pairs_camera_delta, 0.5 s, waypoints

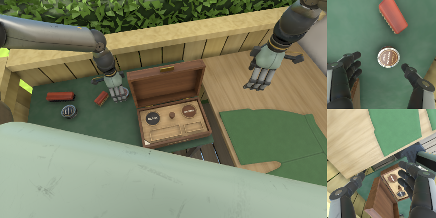R 342 -125 610, 0 45 90, -20 88 -44, 78, tips 0 -49 145, 23 47 147, 0 47 147, -23 47 147. L -234 -97 834, 1 44 90, -27 -86 43, 96, tips 0 57 145, 23 -55 147, 0 -57 147, -23 -56 147. Base. Head 12 64. Camera 794, 0 -44 -90

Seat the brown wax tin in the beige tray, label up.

R: position x=+0 y=+0 z=+0 thumb thumb_x=+0 thumb_y=+0 thumb_z=+0 index index_x=+0 index_y=+0 index_z=+0 middle middle_x=+0 middle_y=+0 middle_z=+0 ring ring_x=+0 ring_y=+0 ring_z=+0 | L: position x=-3 y=-16 z=+28 rotation rx=+0.4 ry=+1.1 rz=+2.3 grip=+1 thumb thumb_x=+0 thumb_y=+0 thumb_z=+0 index index_x=+0 index_y=+0 index_z=+0 middle middle_x=+0 middle_y=+0 middle_z=+0 ring ring_x=+0 ring_y=+0 ring_z=+0 | base forward=+0 left=+0 turn_left=+0.0 | head pan=+0.1 tilt=+0.0
